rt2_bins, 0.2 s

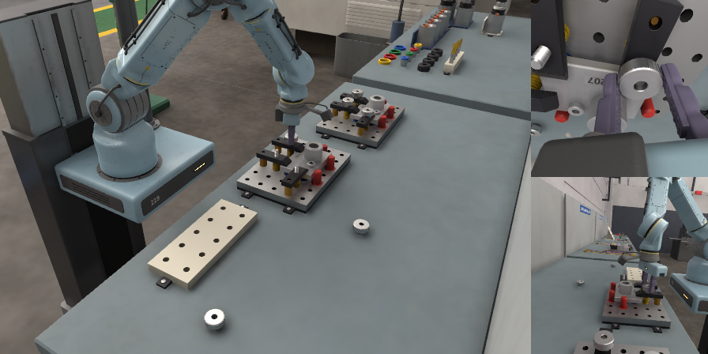R 400 263 89, 1 1 -100, -41 91 0, 35. Base. Camera 872 -672 667, -42 72 -56, 86 51 0

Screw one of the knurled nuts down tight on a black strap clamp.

0 122 127 128 128 129 48 254 128 128 128
